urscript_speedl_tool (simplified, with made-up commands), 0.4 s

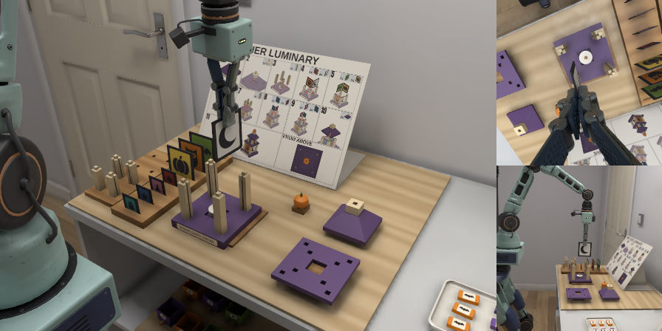R -53 386 807, 0 100 1, -76 0 65, 1. Base. Camera 1447, -1 53 85, 100 3 0

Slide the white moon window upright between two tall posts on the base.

speedl(in_tool([0.029, -0.038, 0.041, 0.01, -0.01, -0.25]), a=5)
rq_move(255)
set_base([0.000, 0.000, 0.000])
